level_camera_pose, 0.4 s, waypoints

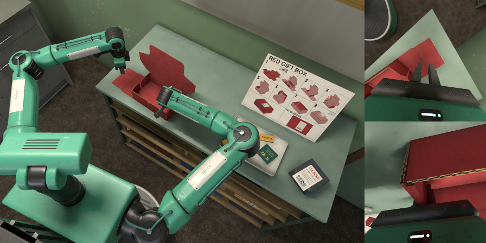R 37 1041 642, 28 88 39, -81 0 58, 9. L -242 957 777, -3 100 4, -18 -4 98, 17. Base. Camera 1060, 5 88 46, 100 -5 0
R509760410528588539419500558009 L440739444497600504482496598017 B500500500

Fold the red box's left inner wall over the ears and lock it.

R510762410529587540419500559008 L431746454494600504436493576005
